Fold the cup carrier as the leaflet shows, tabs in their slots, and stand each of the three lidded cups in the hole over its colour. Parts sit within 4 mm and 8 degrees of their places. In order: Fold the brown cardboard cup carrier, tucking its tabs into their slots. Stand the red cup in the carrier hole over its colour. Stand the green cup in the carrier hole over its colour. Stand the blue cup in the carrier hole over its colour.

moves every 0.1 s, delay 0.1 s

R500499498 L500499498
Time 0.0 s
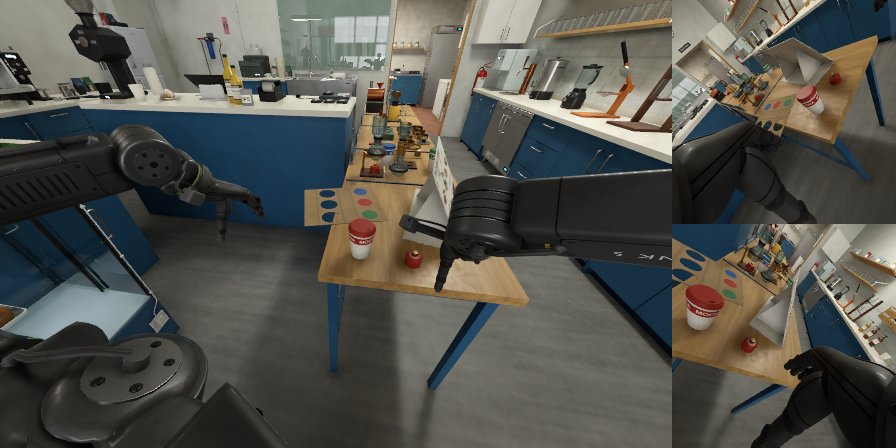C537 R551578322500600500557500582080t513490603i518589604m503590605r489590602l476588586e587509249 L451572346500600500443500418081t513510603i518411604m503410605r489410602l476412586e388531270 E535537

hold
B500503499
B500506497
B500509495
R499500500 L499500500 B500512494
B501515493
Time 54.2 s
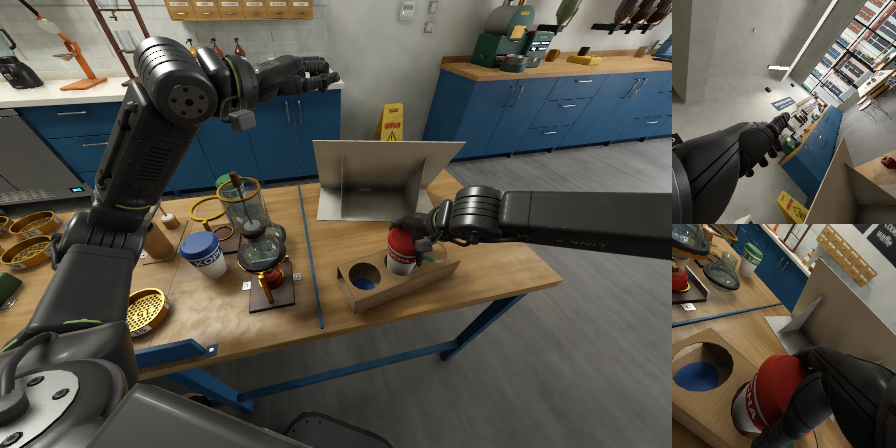C544 R541602335500600500462500593080t513491603i518594600m503585606r490583603l477585587e607533270 L492532356550572547444569454000t554420567i519432589m504429593r489434589l474442577e406569309 E516544

R500521499
R500516498
R500512498
R500507498
hold
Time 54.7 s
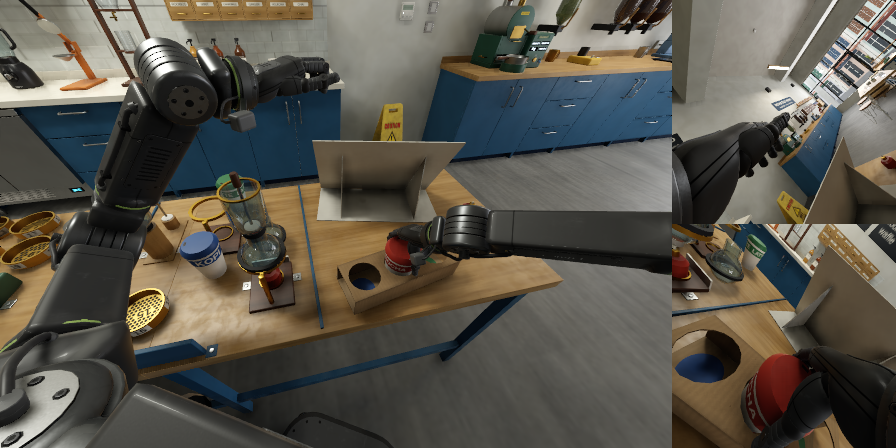C544 R541609335500600500462500593080t513491603i518594600m503585606r490583603l477585587e607537272 L492532356550572547444569454000t554420567i519432589m504429593r489434589l474442577e406569309 E516544

hold
R500500499
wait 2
R500501499t499508502i500497501m500495500r500499500 L489510515497495502500
Rt500501500i500500501m500500501r500500501 L477520532493490504500
Rt500499500i500501499m500501500r500501500l500501500 L468529546490486506500
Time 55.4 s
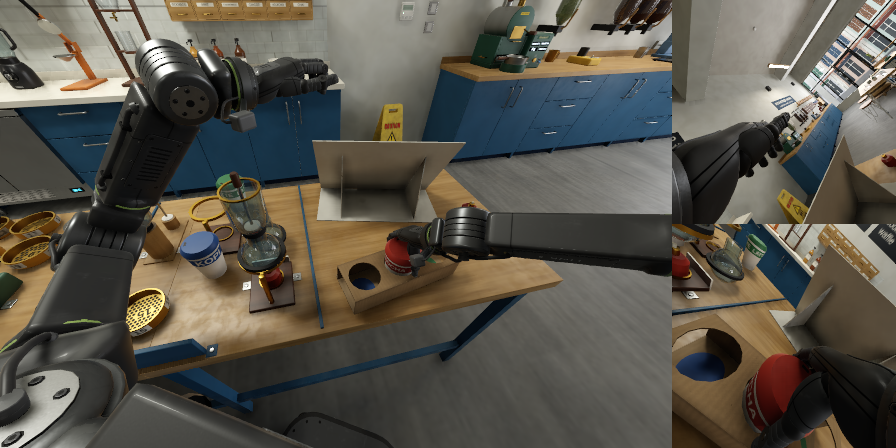C544 R541610335500600501462499593080t513490603i518595600m503586606r489583603l477585587e607537272 L489534360547574547445567450000t554420567i519432589m504429593r489434589l474442577e406570308 E516544

Rt500499500i500501499m500502500r500502500l500502499 L464532552489484507500
Rt500499500i500501499m500502500r500502500l500502499 L462533554488483508500
Rt500501500i500503498m500503499r500502500 L461533554488483508500
Rt500494497i500512492m500510495r500512495l500507495 L459533552489483508500
R500497499t504488491i500512491m501511493r501516491l500511492 L457534549489483508500
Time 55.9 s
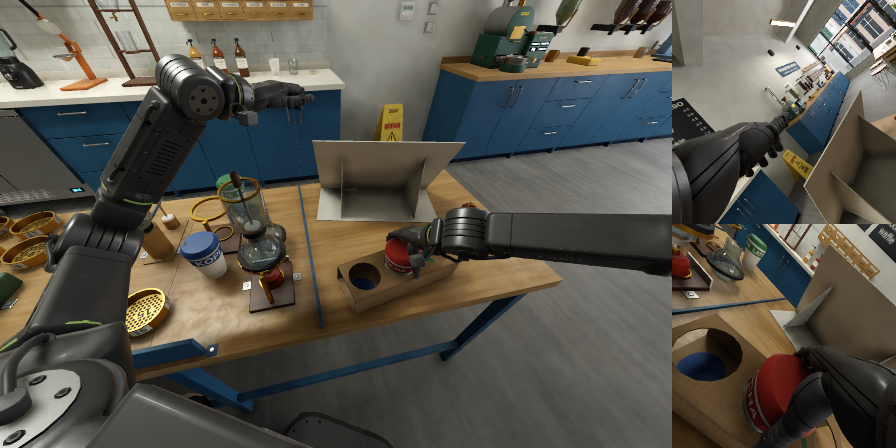C544 R541610335500600500462500593080t513484601i518600597m503591605r489589602l477588586e607537272 L474548381530585543452552430000t554420567i519432589m504429593r489434589l474442577e406569308 E516544

R500478499t501487491m501510494r501513493 L454535546490482507500
R502458498t497493493i500504497m500507495r500508495 L451536542490481507500
R510448494501501500500t497499499l499504497 L447536536490481506500
R522451489502503501500t498503502i500499502l499503497e515475470 L445536532490480506500
R538468482503505502500i500497503 L444537528490479505500
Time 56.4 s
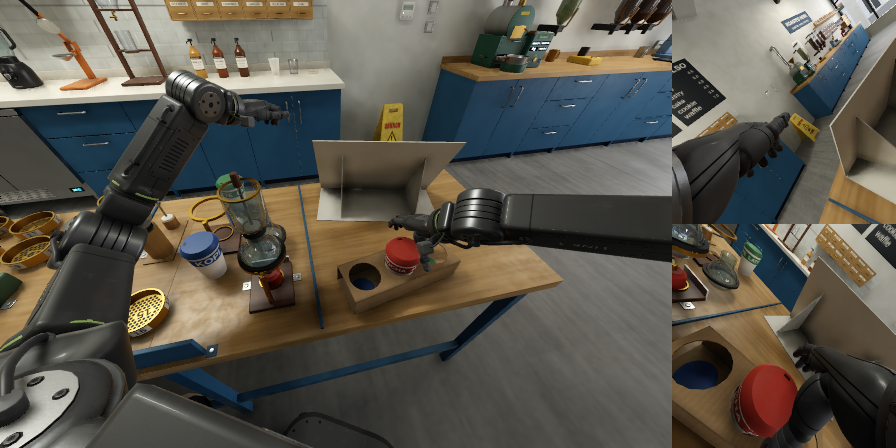C544 R544597334500600501463499593080t512474594i518609590m503602597r490603594l476598578e609530267 L454562398513593535467537413000t554420567i519432589m504429593r489434589l474442577e406569308 E516544

R552487476504508502500t500502502i500496504 L445537524490478504500
R561502473504509502500i500496503 L448537520489477503500
R564511471504510502500i500496503l500501499 L452537516489476502500
R565514470505510502500 L456536512488475501500
R564515470505510502500i500498502 L459535509488475500500
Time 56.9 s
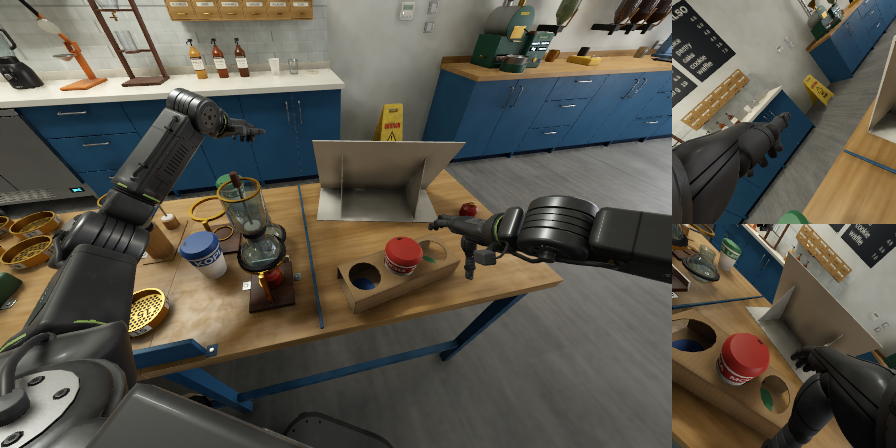C544 R566595325497600508474492596080t512476596i518603595m503603597r490603594l476599577e623535245 L433577406502598522495522403000t554420567i519432589m504429593r489434589l474442577e407570309 E516544

R564515470505509502500 L462533507488475499500
R564515470504509502500 L465533506489476499500
R565515470504510501500 L468530505490477499500
R564515470505510502500 L471528504490479499500
R564515471505510502500 L474524503491482499500
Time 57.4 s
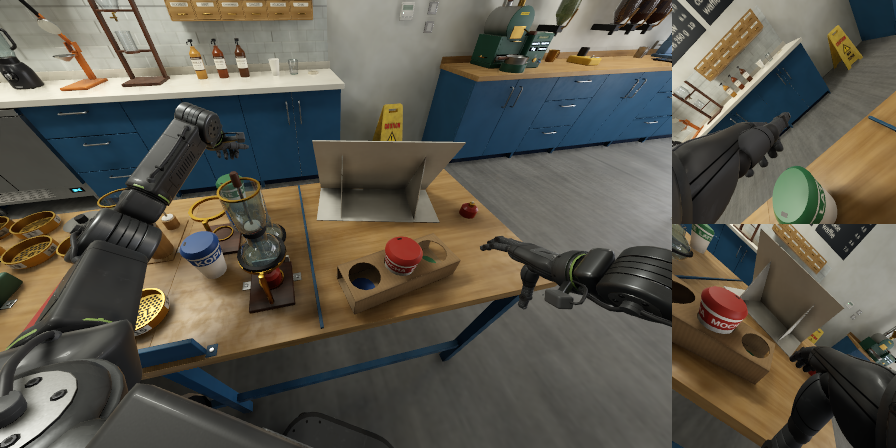C544 R591601314495599515487484598080t512476596i518603596m503603597r490603594l476599577e630549218 L419590408499600507526507404000t554420567i519432589m504429593r489434589l474442577e411570312 E516544

R561514472505509501500 L479520502493485499500
R545510479503507500500 L486513501496490499500
R526505487502504500500
hold
hold
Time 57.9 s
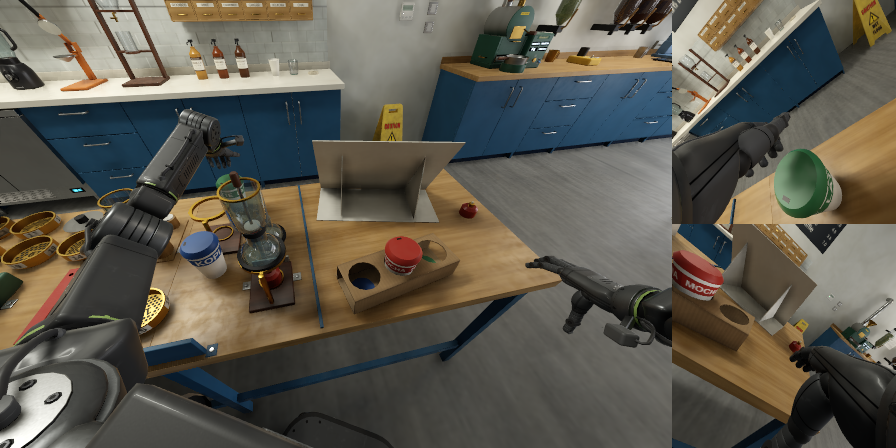C544 R607605307495598520496480598080t512476596i518603596m503603597r490603594l476599577e628556203 L414596409500600500539500408000t554420567i519432589m504429593r489434589l474442577e414570314 E516544

hold
R500500499
hold
hold
hold
R499500500
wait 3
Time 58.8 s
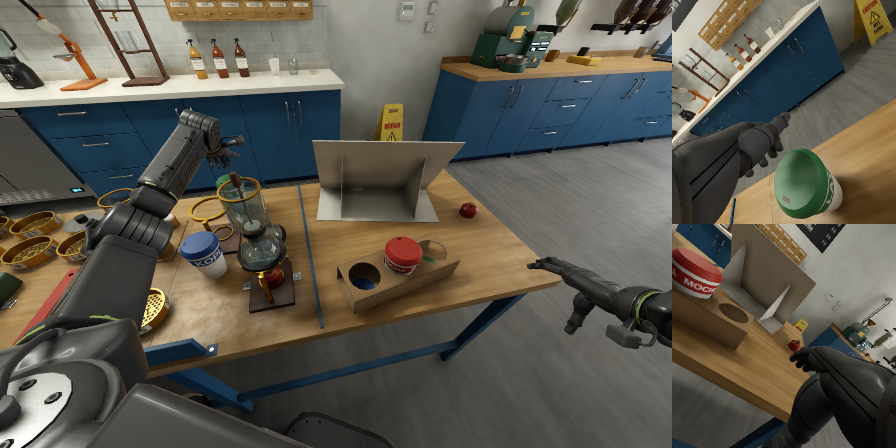C544 R608605307496598520496480598080t512476596i518603596m503603597r490603594l476599577e628556203 L414596409500600500539500408000t554420567i519432589m504429593r489434589l474442577e414570314 E516544

hold
Lt509509504i500495503m500498501r500499500
Lt516536518i499481507m499489502r500493502l500497502
Lt503566529i499467504m499478503r500480506l501484507
Lt471587525i498465497m499471500r500464501l501467504
Lt445579506m500475496r501465497l501461494
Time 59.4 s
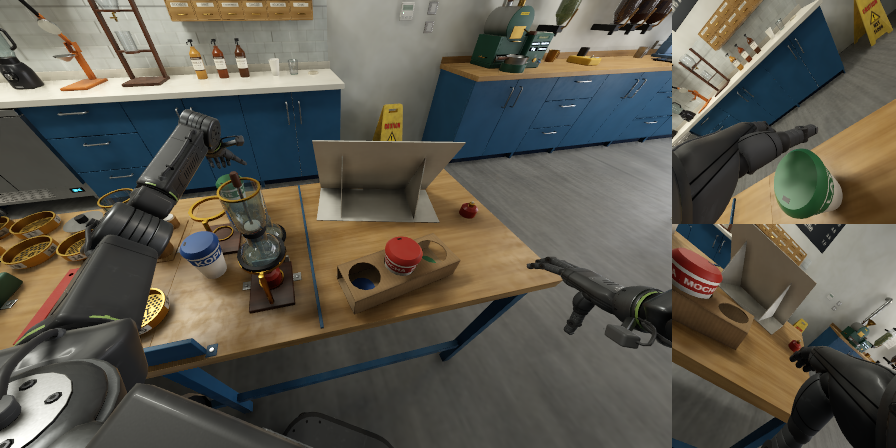C544 R608605307495598520496480598080t512476596i518603596m503603597r490603594l476599577e628556204 L414596409500600500539500408063t560480597i518401594m504408597r489414595l474426584e414570314 E516544

Lt455548496i499489496m500483495r501480495l500470487
Lt474524489m500490496r501491496l500484488
Lt491509493r500495497
Lt497505496
Ll500499499
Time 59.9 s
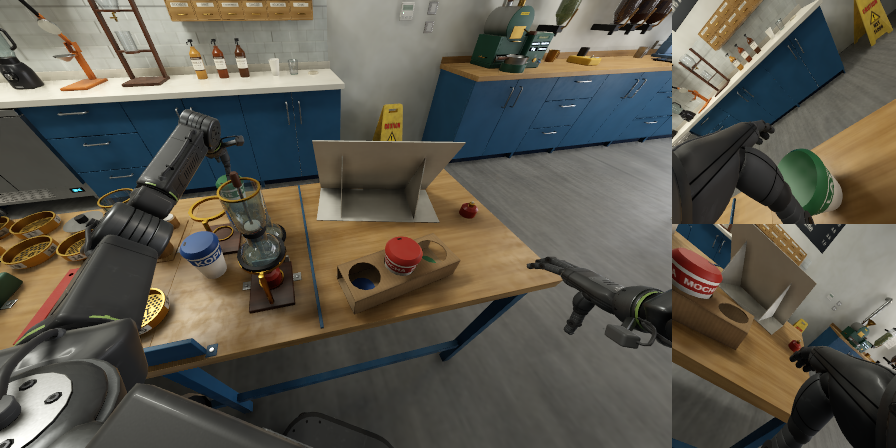C544 R608605307495598520496480598080t512476596i518603596m503603597r490603594l476599577e628556204 L414596409500600500539500408081t513531590i517390590m503390591r490390588l474395570e414570314 E516544

Lt499500500i500503502m500501501r500500501l501501502
L498507499t499496504i500507505m500505504r500504504l501504505
L497517499r500505504
L496526499t500496503i500505504m500505504r500506504l501504504
L497529499m500504503r500504503
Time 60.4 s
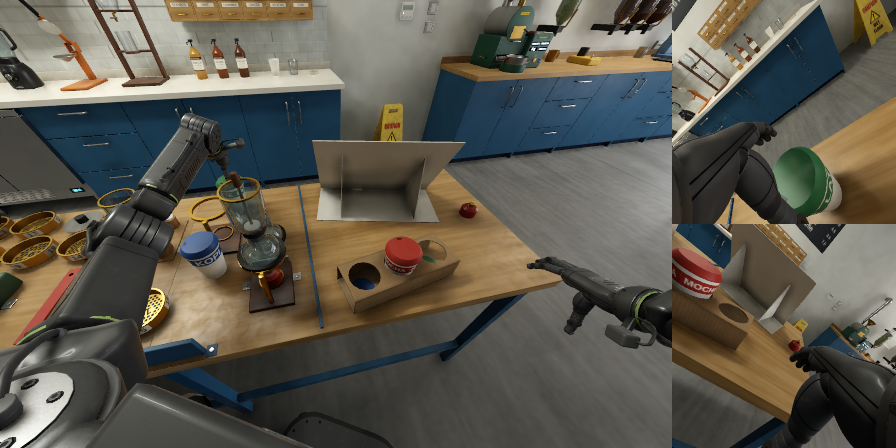C544 R608605307495598520496480598080t512476596i518603596m503603597r490603594l476599577e628556204 L413600409500600500539500408081t513527593i517396595m504395595r490394592l475399575e414571313 E516544

L499527499t500498501
L499523498t500498502m500501501
L500519498t500499500i500502501m500501500
L500515498t500501499i501500500m499500500l500499499
L500511499t500500499m500499500l500499500
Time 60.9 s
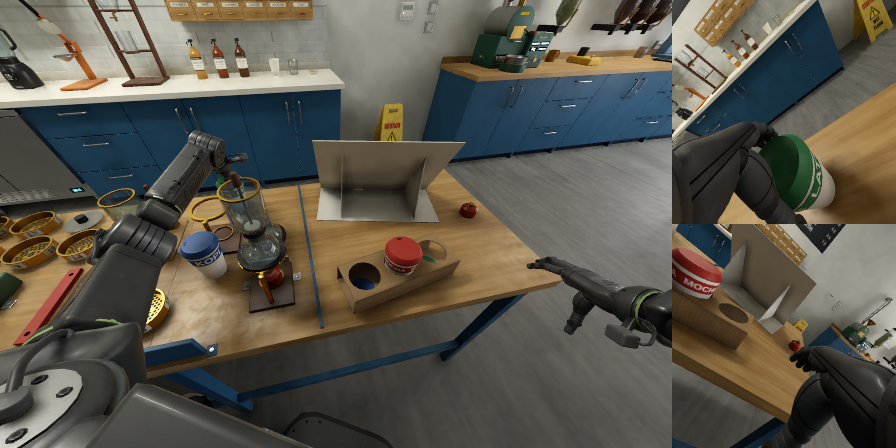C544 R608605307495598520496480598080t512476596i518603596m503603597r490603594l476599577e628556204 L413609409500600500539500408081t513526594i518398596m503398597r490396594l476401576e414575312 E516544

Lt500499501i500499499m500499500
hold
hold
Lt500499501
hold
hold
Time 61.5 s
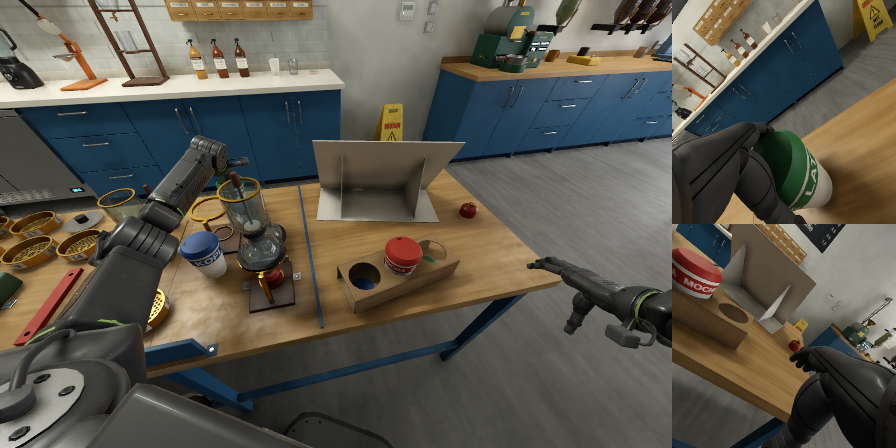C544 R608605307495598520496480598080t512476596i518603596m503603597r490603594l476599577e628556204 L413611409500600500539500408081t513524596i518397596m503397597r490396594l476400576e414576312 E516544

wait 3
L500499498
hold
hold
L500499499
hold
hold
Lt500497502i500503502m500505503r500504503l501503503
Lt500491505i500509506m500510506r500510506l501508507
Lt500489506i500511507m500513507r500512508l501511509
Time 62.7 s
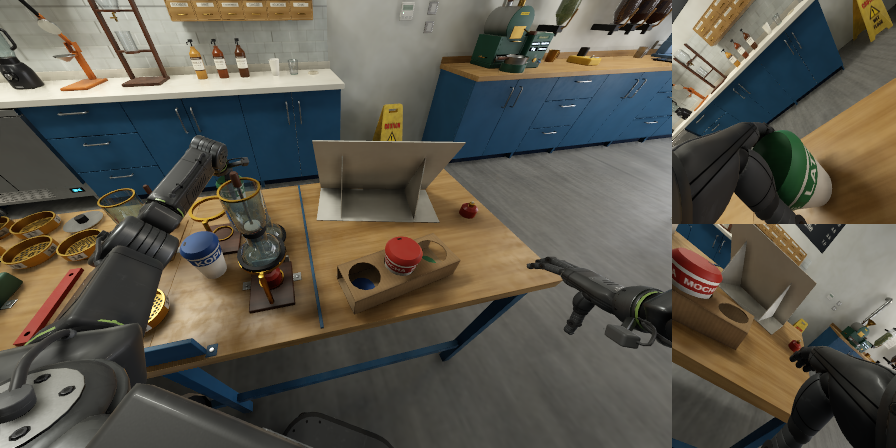C544 R608605307495598520496480598080t512476596i518603596m503603597r490603594l476599577e628556204 L413611409500600500539500408081t513521598i518400598m503401600r490400597l476403579e414576312 E516544

Lt500491505i500509506m500512505r500512506l500510508
Lt500497502i500497498m500512503r500512503l500509506
Lt501507495i500497497m500511501r500513501l500510505
Li500499498m500512500r500511500
Lt500500499i500506503m500499500r500502500l500502501
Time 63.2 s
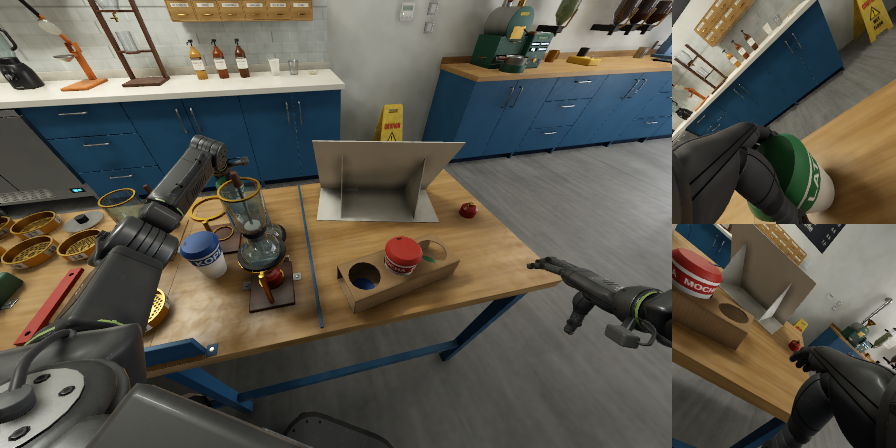C544 R608605308495598520496480598080t512476596i518603596m503603597r490603594l476599577e628556204 L413610409500600501539501408081t513521597i518401599m503418605r490420602l477419589e414576312 E516544

Lt499479508i500513506m500498500
Lt499467510i500515506m500499501r500497500
Lt500473509i500510504m500503501
Lt501483505i499508503m500502500
hold
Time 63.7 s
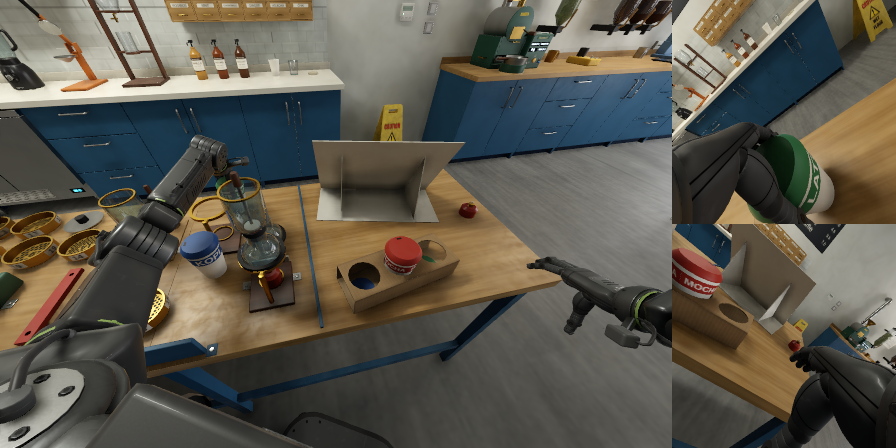C544 R608605308495598520496480598080t512476596i518603596m503603597r490603594l476599577e628556204 L413610409500600500539500408081t511514602i519403601m503417606r490418602l476418589e414576313 E516544

Lt503485504i498510504
hold
Lt500485504i499512505m500503501
Lt500483504i499513505m500504500
hold
Lt501479504
hold
Lt501478504i499512504m501506500
Lt500480504i499515506m501507501r500503500
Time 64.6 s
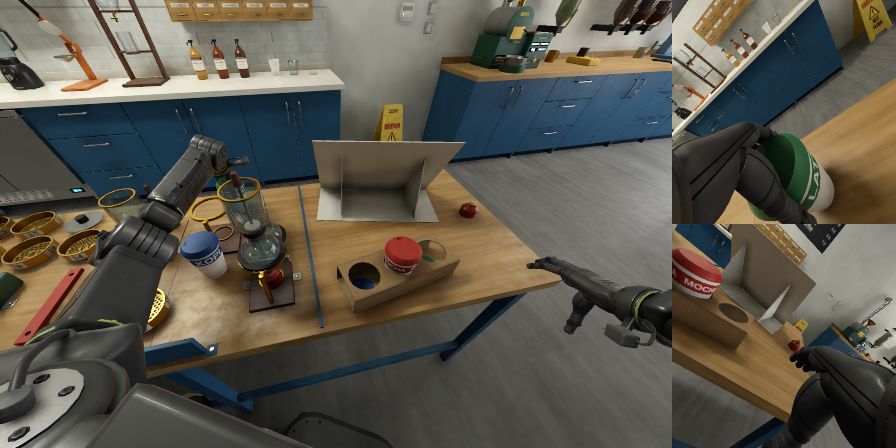C544 R608605308495598520496480598080t512476596i518603596m503603597r490603594l476599577e628556204 L413610409500600500539500408081t512512602i518404601m503417606r489419602l476418589e414576313 E516544

Lt499479504m501509501r500504501
hold
Lt499475504m500507500r500503500
hold
Lt500484504i499509504m500504501r500501500
Lt500498501i500502501m500501500r500500501
Lt500502500i500500499m500499500r500499501l500499500
Lt500501500i500500499m500499500r500498500l500499499
Lt500499501i500499499m500498500r500498500l500498499
Lt500499500i500497498m500498500r500497500
Lt501502499i500495497m500492498r500490498l500493496
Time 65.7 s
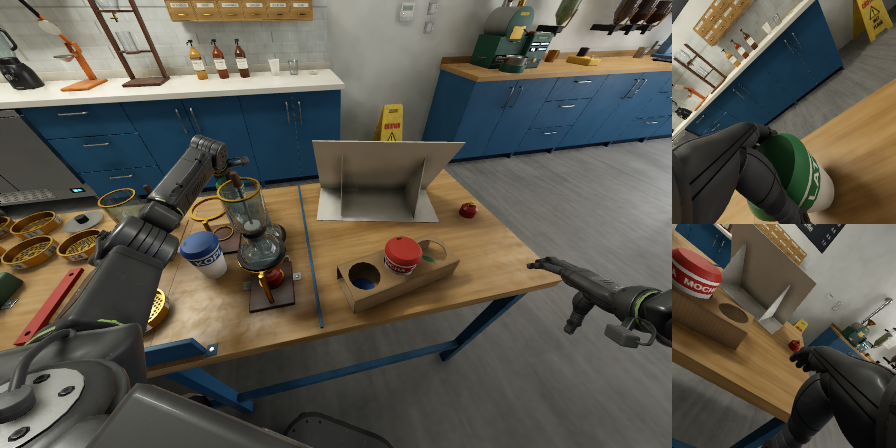C544 R608605308495598520496480598080t512476596i518603596m503603597r490603594l476599577e628556204 L413610409500600500539500408081t512518600i518402600m503414606r489416603l476417588e414576312 E516544

Lt501506496i500492494m500488495r501489496l499486490
Lt501508494i499492493m500485492r501487493l501488491
Lt501506494i499496497
Lt502504495i500501500r500492495
Lt503501497i500504503l499497498
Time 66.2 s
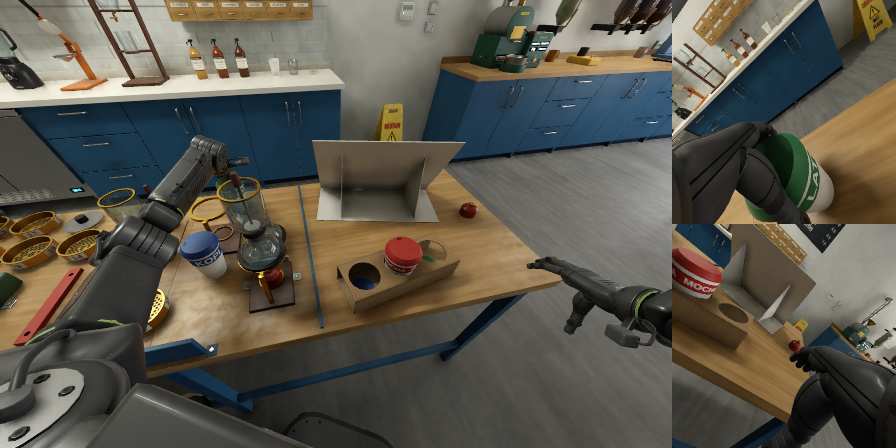C544 R608605307495598520496480598080t512476596i518603596m503603597r490603594l476599577e628556204 L413611409500600500539500408081t513528593i518394593m503398598r490401596l477406581e414576312 E516544

Lt498499498
Lt498497503l499497497
Lt497496504l499497497
hold
Lt499498502
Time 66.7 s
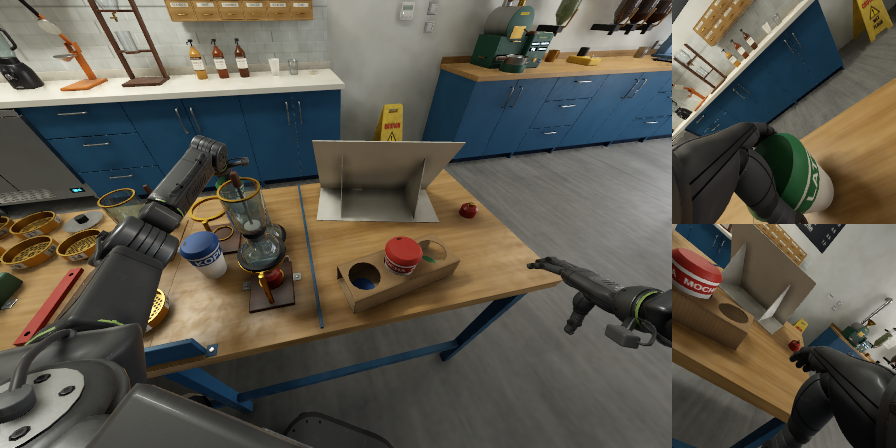C544 R608605307495598520496480598080t512476596i518603596m503603597r490603594l476599577e628556204 L413611409500600500539500408081t513525594i518398596m503397597r490397594l476402577e414576312 E516544

Lt500499501
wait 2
L501499495e495498498
L502500493
L501500492
hold
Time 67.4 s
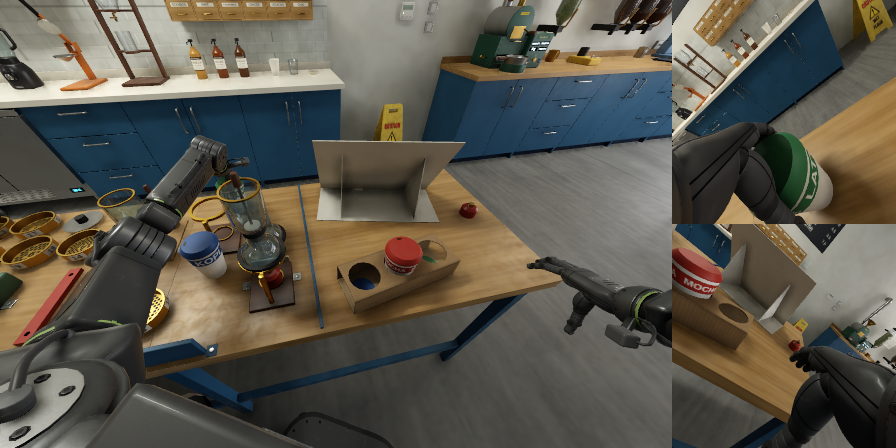C544 R608605307495598520496480598080t512476596i518603596m503603597r490603594l476599577e628556203 L413611408500600500539500408081t512524596i518398596m503397597r490397594l476401576e412576311 E516544

L500499497
hold
L500499499
hold
Lt500498501i500503502m500503502r500502502l501502502
Lt500492505i500508506m500509506r500508505l501507506
Lt500488507i500505504m500512507r500512507l501510508
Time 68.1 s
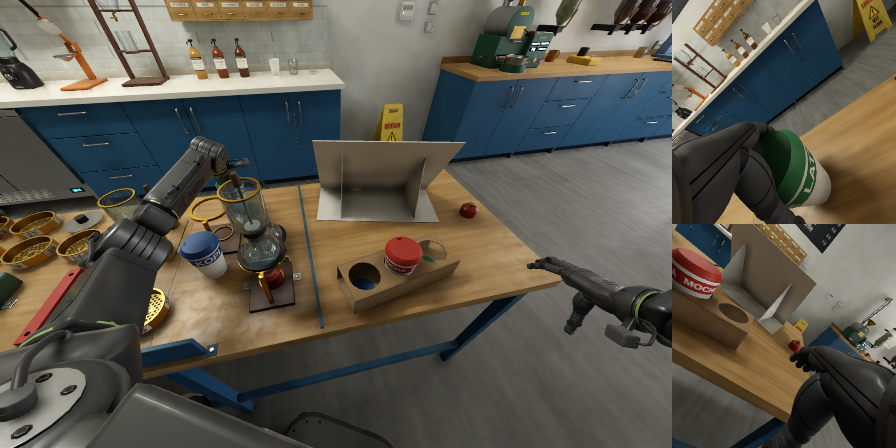C544 R608605307495598520496480598080t512476596i518603596m503603597r490603594l476599577e628556204 L413611407500600500539500408081t512521597i518399597m503400600r490400596l476403579e412576311 E516544

Li500499499m500512506r500512506l500510508
Lm500513503r500511504l500510506
Lm500512501r500510501l500509505
Lt501497501i500503502m501500500r500502501l500501500
Lt500487504i500508504m501500501r500498500
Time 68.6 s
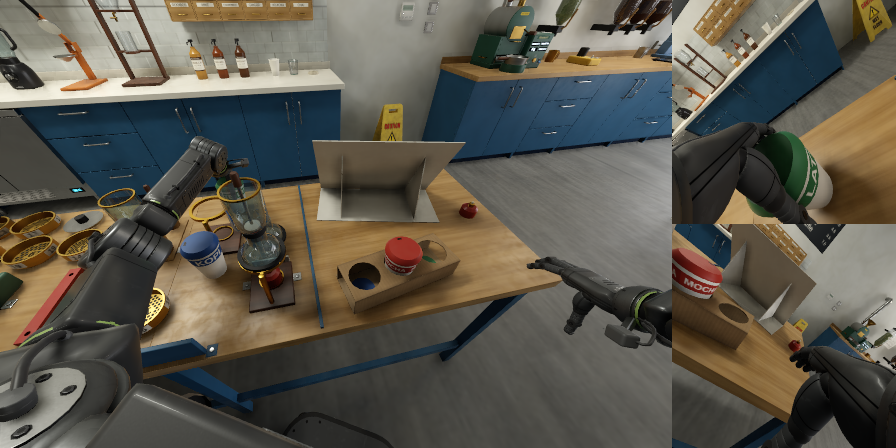C544 R608605307495598520496480598080t512476596i518603596m503603597r490603594l476599577e628556204 L413610407500600500539500408081t513514602i518399597m503414605r490414602l476417588e412576311 E516544

Lt499478505i500512505m500503501r500496500
Lt499475504i500512504m500507501r500502501
Li499510504m500509501r501507502l500499500
Lt499481503m500510501r501508502
Lt499483502m500511501
Lm501510501
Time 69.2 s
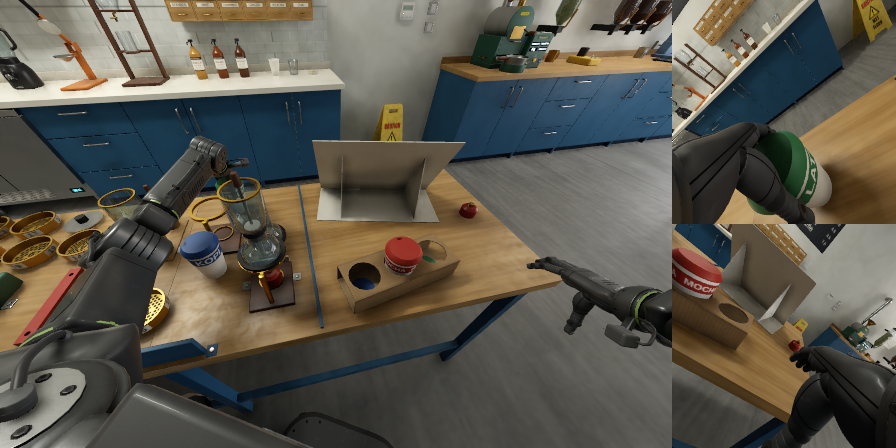C544 R608605308495598520496480598080t512476596i518603596m503603597r490603594l476599577e628556204 L413610407500600500539500408081t513506604i518404600m503412605r489412602l476413586e412576311 E516544

hold
Lm501508501r501504501
hold
hold
Le497492502
Lt498482503e493484501
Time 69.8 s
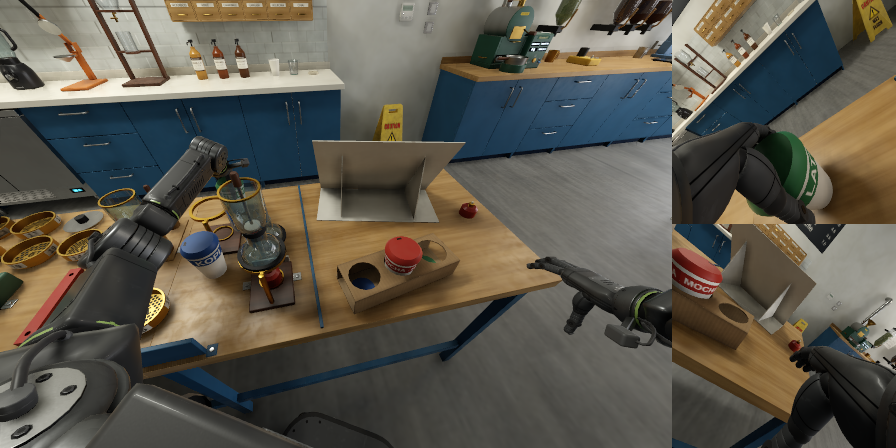C544 R608605308495598520496480598080t512476596i518603596m503603597r490603594l476599577e628556204 L413610407500600501539501408081t513507604i518405600m503413606r489413602l476413586e411575311 E516544

Le491478502
Le491475501
Le493476502
Le494473502
Lt499480503i500507503r502503501e496475502
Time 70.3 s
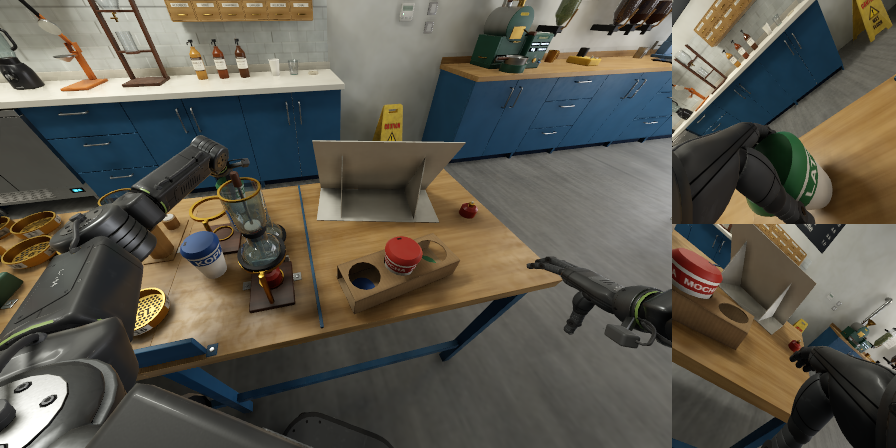C544 R608605308495598520496480598080t512476596i518603596m503603597r490603594l476599577e628556204 L414610407500600501539501408081t511508604i518405600m503413606r489413602l476413586e408566311 E516544

Le498474503
Le500476503
Li499508503r501505501e502476505
Le505477504
Le507476504
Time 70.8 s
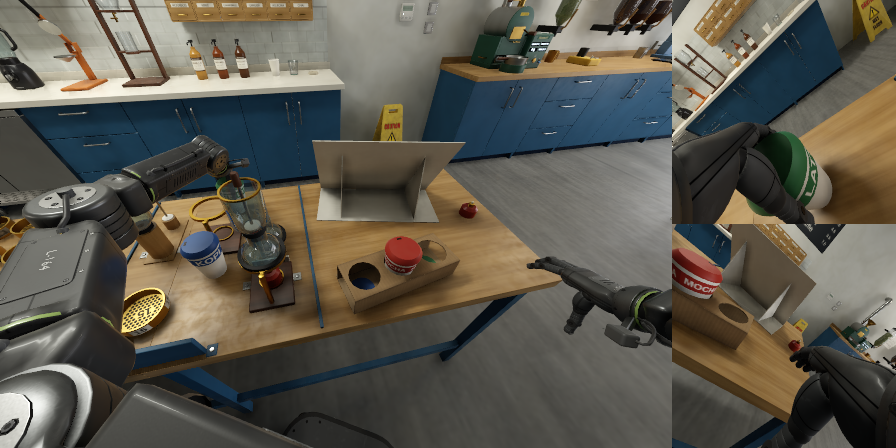C544 R608605308495598520496480598080t512476596i518603596m503603597r490603594l476599577e628556204 L413610407500600501539501408081t511507604i518404600m503413606r490412602l476413586e407557312 E516544

Le508474506
Lt500481503r502503501e509474506
hold
hold
Lr501505501
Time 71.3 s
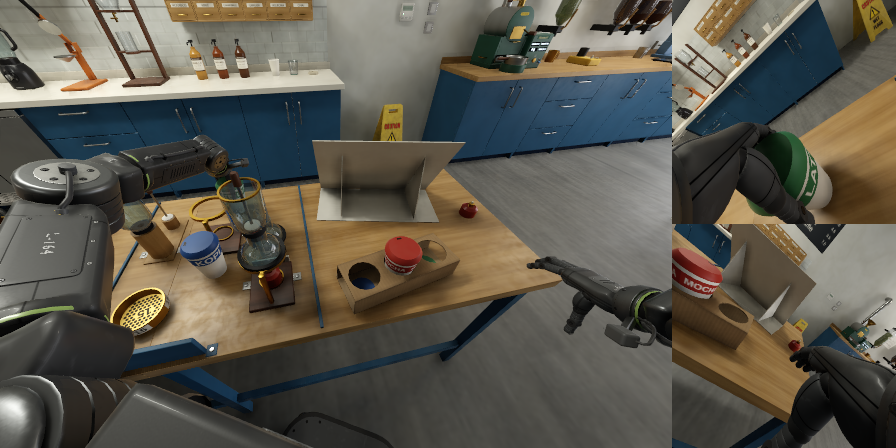C544 R608605308495598520496480598080t512476596i518603596m503603597r490603594l476599577e628556204 L413610407500600501539500408081t512507604i518405600m503413606r490412602l476413586e409549313 E516544

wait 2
Lt500482503m500509501r501503501
hold
L500497500
L500488500
L503477498500501500500
R500499499 L508465495500503500500
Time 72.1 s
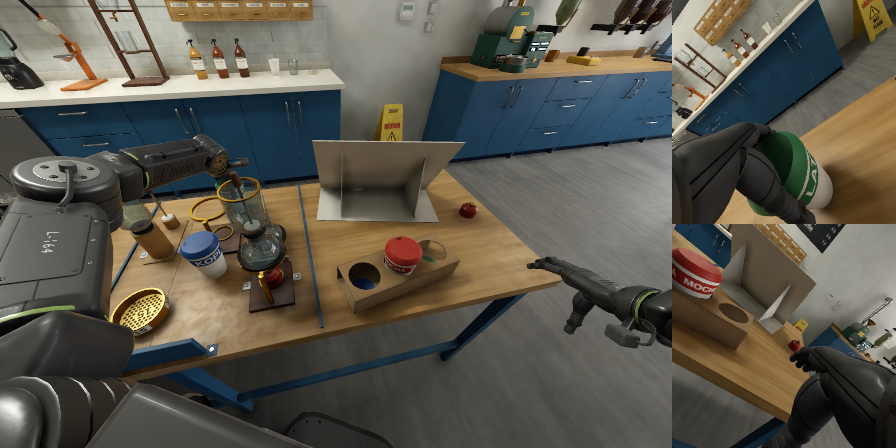C544 R608605307495598520496480598080t512476596i518603596m503603597r490603594l476599577e628556203 L413609407500600500539500408081t512508604i518405600m503413606r490412602l476413586e409547312 E516544

L518457489500507500500e492480492
L532454483500512500500t498482503i498507502r502505501e490477489
L543456478500518500500e488479487
L552458474500521500500e488482486
L556460472500523500500i499505502r501503501e491484489
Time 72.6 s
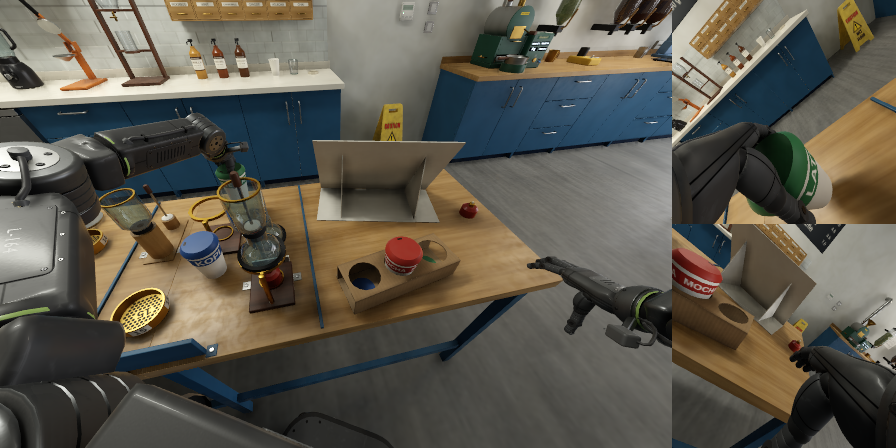C544 R608605307495598520496480598080t512476596i518603596m503603597r490603594l476599577e628556203 L423594402500600500526500403081t512508604i517406600m503413606r490413602l476413586e404540307 E516544

L558461471500525500500e494485491
L559461470500525499500e497486493
L559461470500526499500e501487497
L559461470500525499500r502505501e504487499
L560461470500526499500e507486501
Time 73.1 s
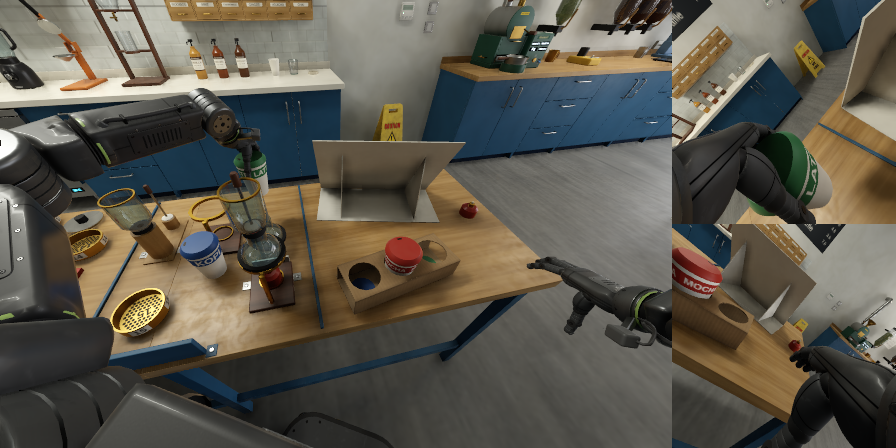C544 R608605307495598520496480598080t512476596i518603596m503603597r490603594l476599577e628556204 L446579392500600501494501400081t512508604i517405600m503413606r490412602l476413586e402534304 E516544

L560461470500525500500e511484503
L559462470500525500500e513486505
L560463470500525500500t497482502r502503501e517484507
L561465470500524499500e520483508
L563468470500522499500
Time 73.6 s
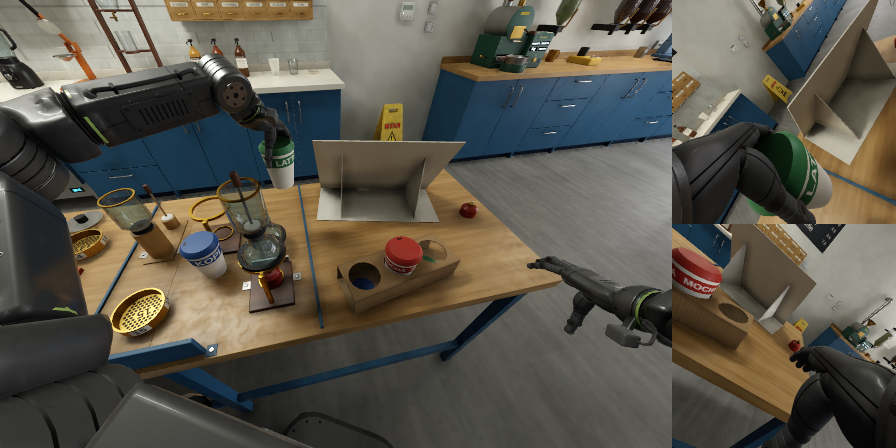C544 R608605308496598520496480598080t512476596i518603596m503603597r490603594l476599577e628556204 L469565381500600501461501408081t512507604i517405600m503413606r490412602l476413586e407528306 E516544

L564473469500520499500m500510501r501506502
L566481469500517499500
L567489469500513499500e533486513
L567496469500510499500e537485513
L568500469499508499500e540486512
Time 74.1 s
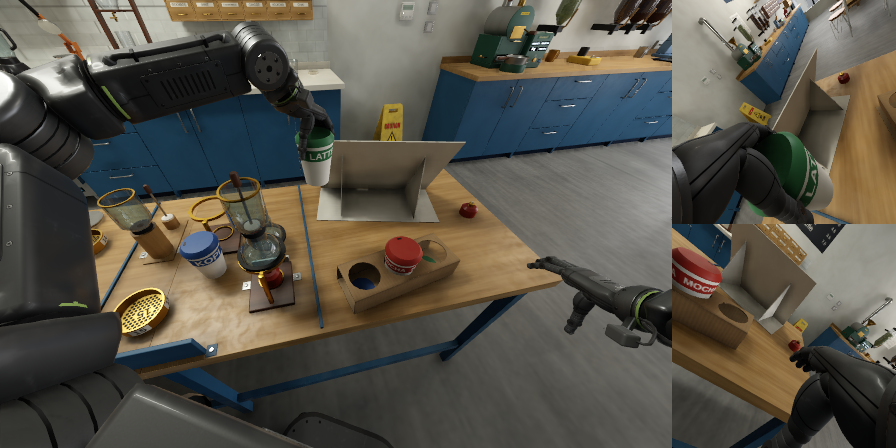C544 R608605308496598520496480598080t512476596i518603596m503603597r490603594l476599577e628556204 L494557370501600500440501420081t511506604i517406600m503414606r489413602l476413586e418522310 E516544

L568503469499506500500e544487512
L568506470e548488511
L568507471500501500500e551488509
L568509472500497499500e556488507
L567510473500492499500e561488503
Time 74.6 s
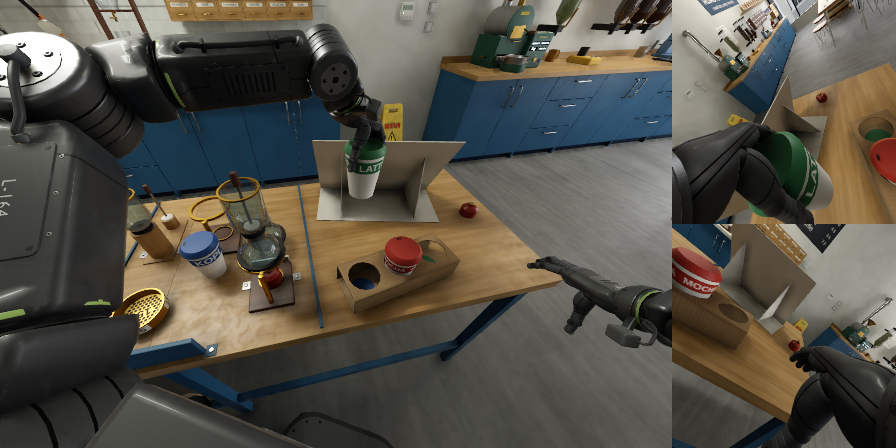C544 R608605307495598520496480598080t512476596i518603596m503603597r490603594l476599577e628556203 L521559358501600499436500423081t511506604i517406600m503414606r489413602l476413586e437517315 E516544

L567512474501487499500t499484503m500509501r502506501e567489499
L567514476501482500500e573491495
L567516477501478500500e579495490
L564521478501476499500m500508501r502504501e580502487
L558528480501477499500e575513487
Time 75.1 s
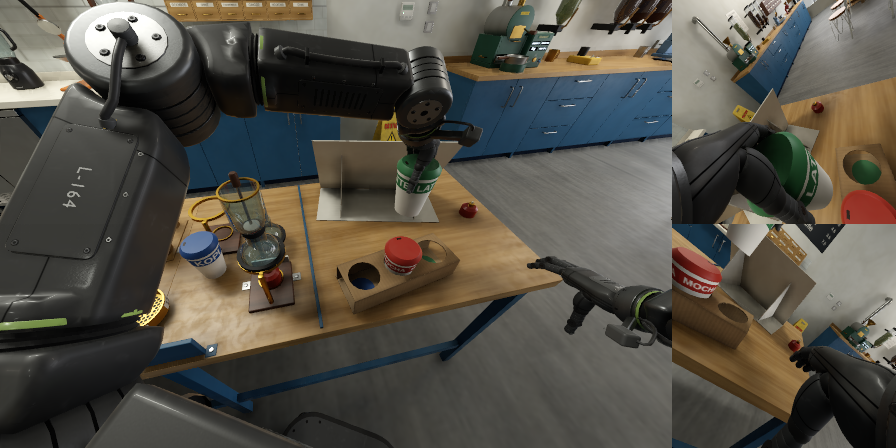C544 R607605307495598520496480598080t512476596i518603596m503603597r490603594l476599577e628556204 L548565349500600499453500412081t512508604i517406600m503413606r489414602l476413586e465514313 E516544

L548536484502480499500e563529494
L533543488501486500500e545540503
L519545493e527544510
L508543496501496499500e513542513
L502538498e506539513
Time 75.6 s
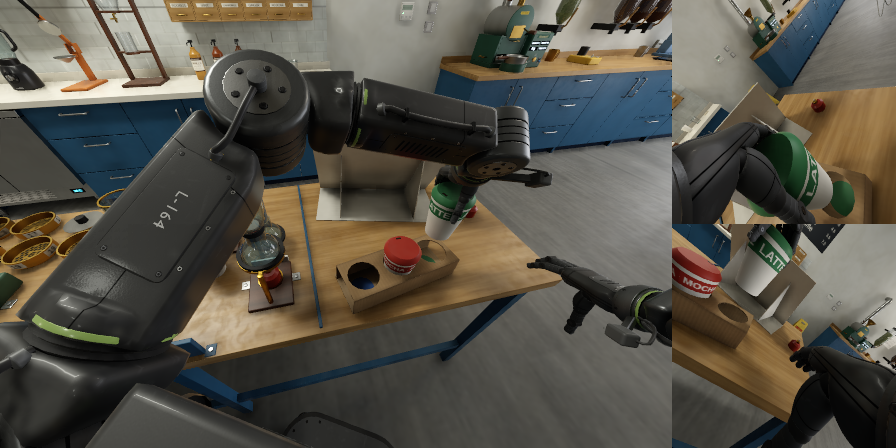C544 R607605308495598520496480598080t512476596i518603596m503603597r490603594l476599577e627556204 L564580344500600500473500404081t512508604i517406600m503413606r489413602l476413586e482526314 E516544

L499532498e502534511
L499524499e501527508
L499514499500500500500e501519505
Le502510502
hold
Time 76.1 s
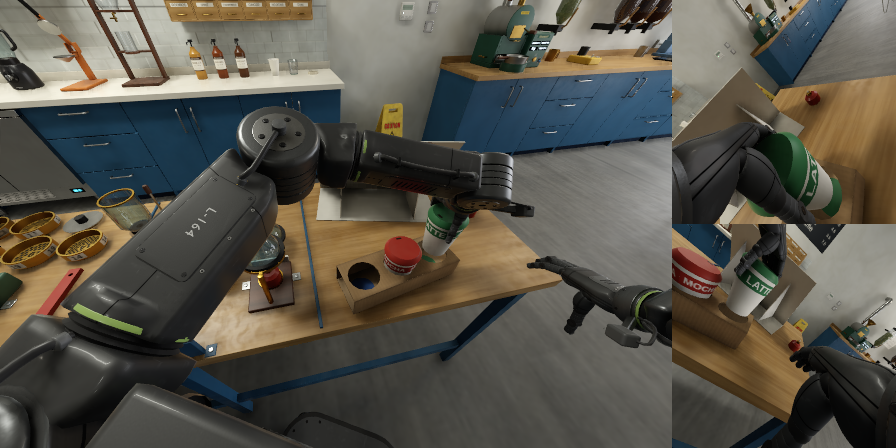C544 R607605307495598520496480598080t512476596i518603596m503603597r490603594l476599577e627556204 L565591344501600501474501403081t512508604i517406600m503413606r489413602l476413586e482536317 E516544

hold
Lt497483503i500504502m501509501r502505501
hold
hold
hold
